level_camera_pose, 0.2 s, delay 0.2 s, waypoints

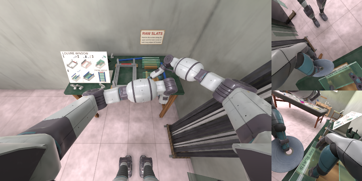R 175 677 561, 0 98 -20, -99 -2 -12, 88, tips 24 2 153, 34 111 155, 10 111 153. L 220 661 432, 13 64 76, -9 -75 65, 0, tips 20 -46 153, 34 -64 155, 6 -64 153. Base. Head 0 54. Camera 726, 0 81 58, 100 0 0
R544669390500598480401498488088t500500500i500500500m500500500 L555665358513564576491425565000t500500500i500500500m500500500 B500500500 E500500

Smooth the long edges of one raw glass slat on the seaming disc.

R544676389499598478401496489085t497503501m498500502 L555667362513548587493413549000t502473489i497514495m501514493
